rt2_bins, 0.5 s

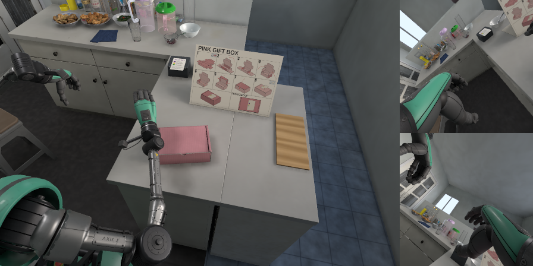R 598 -246 1012, 80 43 -42, 37 21 91, 65, tips 15 7 124, 21 87 125, 4 87 125, -12 87 121, -27 90 109. L 540 1 1057, 0 1 -100, -100 -5 0, 71, tips 15 -4 124, 21 -90 125, 4 -89 126, -13 -89 122, -28 -92 108. Base. Camera -52 -612 1672, 63 11 -76, 20 -98 2

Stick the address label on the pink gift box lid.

0 128 128 128 128 128 128 83 128 128 128 128 128 128 128 128 128 128 128 128 128 128 128 128 128 128 128 128 128 68 128 128 128 128 128 128 128 128 128 128 128 128 128 128 128 184 227 111
